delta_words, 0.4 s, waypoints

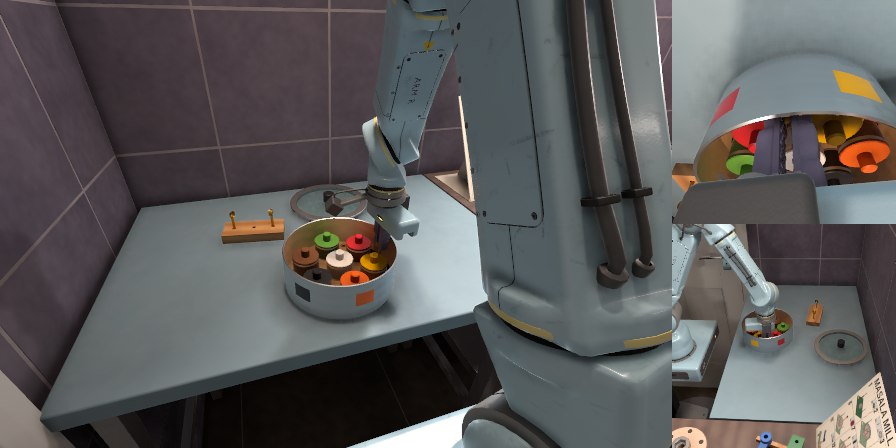R 86 340 480, -1 100 1, 40 1 -92, 5. Camera 402, 0 53 85, 100 0 0

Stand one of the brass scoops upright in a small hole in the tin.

R down 1 tipaway 0 open 15
